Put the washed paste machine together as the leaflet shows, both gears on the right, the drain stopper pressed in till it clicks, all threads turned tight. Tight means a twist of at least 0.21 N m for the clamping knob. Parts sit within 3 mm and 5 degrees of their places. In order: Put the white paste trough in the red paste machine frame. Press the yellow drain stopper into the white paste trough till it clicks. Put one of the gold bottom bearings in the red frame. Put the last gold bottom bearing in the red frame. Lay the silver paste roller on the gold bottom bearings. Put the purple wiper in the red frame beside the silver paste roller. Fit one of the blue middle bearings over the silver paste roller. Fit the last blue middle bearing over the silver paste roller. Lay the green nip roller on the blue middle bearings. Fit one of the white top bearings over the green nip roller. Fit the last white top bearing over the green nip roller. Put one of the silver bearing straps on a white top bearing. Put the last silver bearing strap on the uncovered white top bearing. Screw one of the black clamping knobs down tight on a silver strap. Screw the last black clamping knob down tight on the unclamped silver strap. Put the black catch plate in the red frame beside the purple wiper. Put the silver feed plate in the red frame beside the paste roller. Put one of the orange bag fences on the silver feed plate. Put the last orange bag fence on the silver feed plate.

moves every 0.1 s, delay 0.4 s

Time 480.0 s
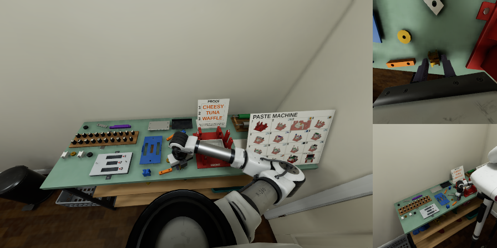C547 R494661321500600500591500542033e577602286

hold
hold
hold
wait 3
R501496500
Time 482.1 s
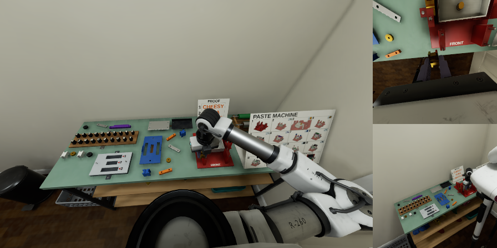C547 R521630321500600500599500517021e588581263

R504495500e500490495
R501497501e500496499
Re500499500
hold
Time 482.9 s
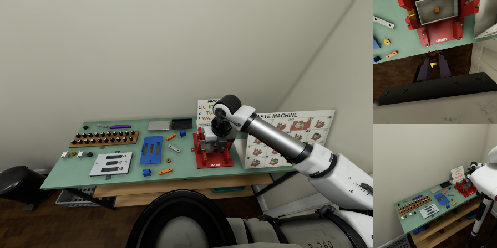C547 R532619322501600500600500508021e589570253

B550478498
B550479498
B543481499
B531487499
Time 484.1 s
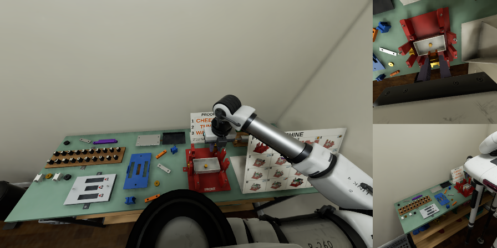C547 R532619322501600500600499508021e589570254

R518509500
R527513500
R530514500
R528513499500500500500
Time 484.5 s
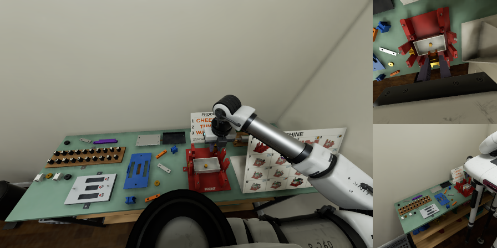C547 R532619322501600500600500508021e589570253

R522512499
R514511500
R507510500
R502506500
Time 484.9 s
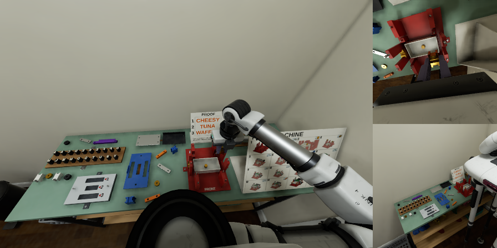C547 R541624321500600500600500508021e589574246

hold
hold
hold
R500500500
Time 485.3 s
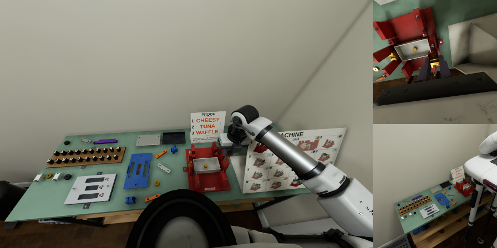C547 R548629321500600500600500508021e589576242

R500502500501500500500
R500503500
R500504500
R500504500
R500504500
R500503500
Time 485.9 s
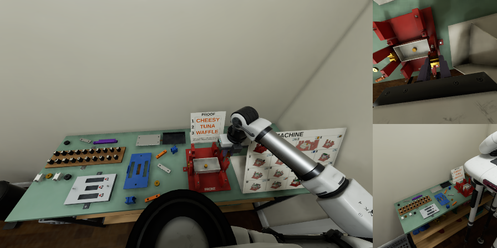C547 R548630321500600500600500508021e589577242

R500503500
R500503500
hold
hold
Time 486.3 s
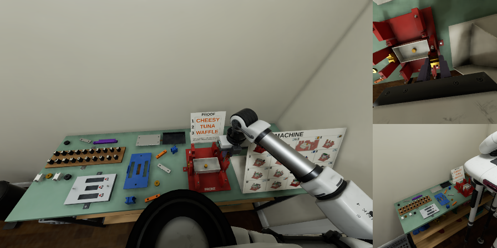C547 R548631321500600500600500508021e589578241

hold
R500504500
R500509500
R500515500
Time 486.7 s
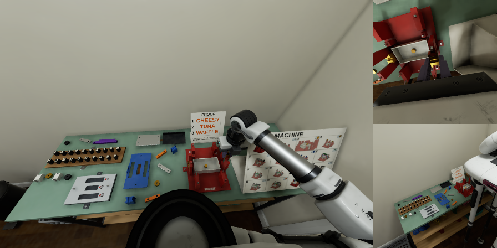C547 R548632321500600500600500508021e589578241

R500519500
R500522500
R500522500
R500521500e499514499
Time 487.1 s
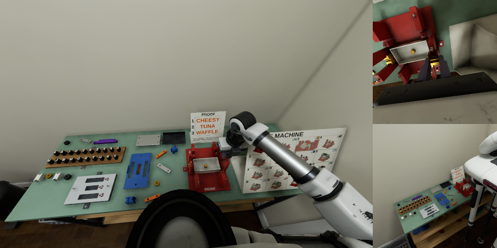C547 R548635321500600500600500508021e589579241

R500520500
R500517500
R500513500
R499508500
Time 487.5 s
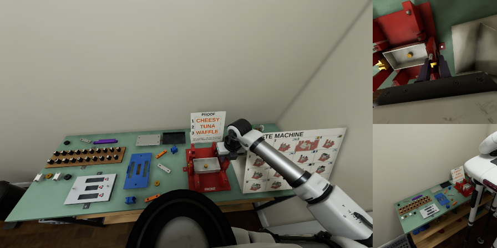C547 R548644321500600501600500508021e589583241

R500505500
hold
R500501500
hold
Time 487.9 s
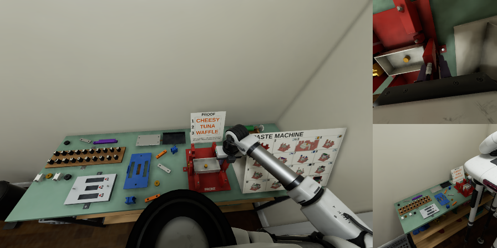C547 R548651321500600500600500508021e589588241

hold
R500500500500500500510
R500500500500500500506
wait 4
R500494500
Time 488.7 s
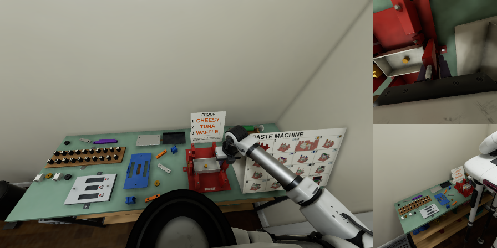C547 R548652321500600500600500508021e589588241

R500484500
R500469500
R500455500
R500444501
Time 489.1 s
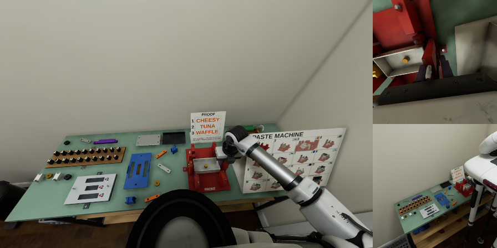C547 R548652321500600500600500508027e589588241

R500440502
R502440506e500473508
R505442511500501500500e499472511
R509452519500506501500e495459515
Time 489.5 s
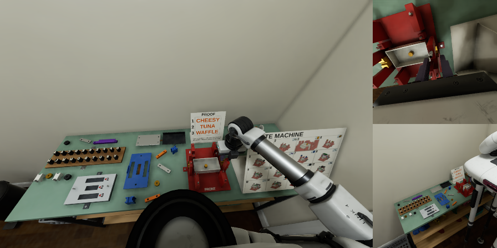C547 R548637321500600501600500508027e589582241

R512467527499513501500e495461518
R516486535500522500500e495475525
R519505542500530500500
R524518544500535500500
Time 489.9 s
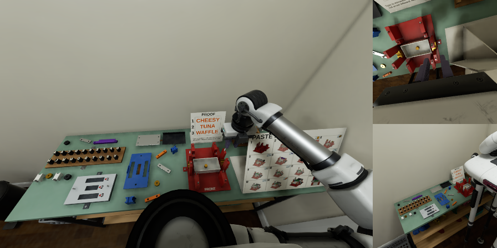C547 R549613324500600501600500507027e589570244

R528525543500538500500
R532529539501539500500
R537530534501539500500
R543530527501539499500
